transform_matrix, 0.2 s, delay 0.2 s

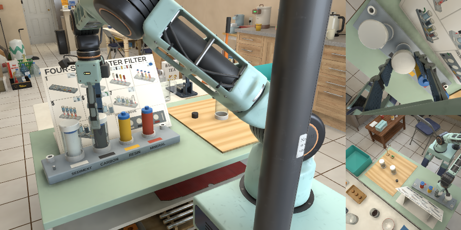R 507 254 142, 0 1 -100, 91 -43 0, 57. Base. Camera -300 415 483, 81 -43 -39, -47 -88 -2
matrix: 0.425 0.905 0.003 0.507 0.905 -0.425 0.006 0.254 0.007 0.000 -1.000 0.142; gripper: 0.057
base: 0.000 0.000 0.000

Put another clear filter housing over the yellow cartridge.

matrix: 0.437 0.899 0.005 0.507 0.899 -0.438 0.005 0.254 0.007 0.002 -1.000 0.142; gripper: 0.068
